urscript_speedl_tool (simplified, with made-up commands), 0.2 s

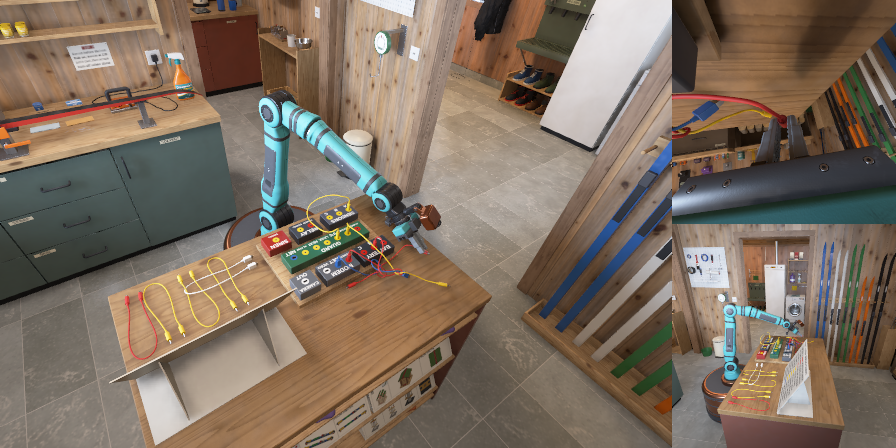R 348 910 884, 61 65 -45, 60 0 80, 12. Base. Camera 979, 3 67 74, 100 -4 0

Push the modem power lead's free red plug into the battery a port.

speedl(in_tool([-0.073, 0.001, -0.068, 0.00, 0.00, 0.00]), a=5)
rq_move(255)
set_base([0.000, 0.000, 0.00])
